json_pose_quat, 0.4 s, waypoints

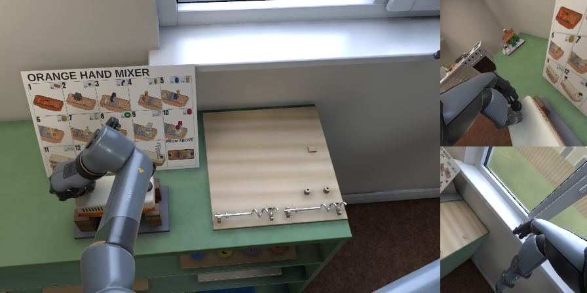R 421 -331 405, 0 0 -100, 100 0 0, 96, tips 17 -13 122, 29 106 123, 6 107 125, -18 107 121. L 607 481 155, 0 0 -100, -32 -95 0, 26, tips 17 -25 123, 25 -68 125, 6 -68 125, -13 -40 67. Camera 104 381 1011, 48 -24 -84, -41 -91 4
{"right": {"position": [0.421, -0.331, 0.405], "rotation": [0.001, -0.709, -0.705, -0.001], "gripper": 0.096, "thumb": [0.017, -0.013, 0.122], "index": [0.029, 0.106, 0.123], "middle": [0.006, 0.107, 0.125], "ring": [-0.018, 0.107, 0.121]}, "left": {"position": [0.607, 0.481, 0.155], "rotation": [0.000, -0.986, 0.164, -0.002], "gripper": 0.026, "thumb": [0.017, -0.025, 0.123], "index": [0.025, -0.068, 0.125], "middle": [0.006, -0.068, 0.125], "ring": [-0.013, -0.040, 0.067]}}

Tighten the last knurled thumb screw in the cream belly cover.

{"right": {"index": [0.029, 0.106, 0.124]}, "left": {"position": [0.608, 0.481, 0.155], "gripper": 0.010, "thumb": [0.018, -0.038, 0.121], "index": [0.025, -0.060, 0.123], "middle": [0.006, -0.060, 0.123], "ring": [-0.013, -0.040, 0.066]}}
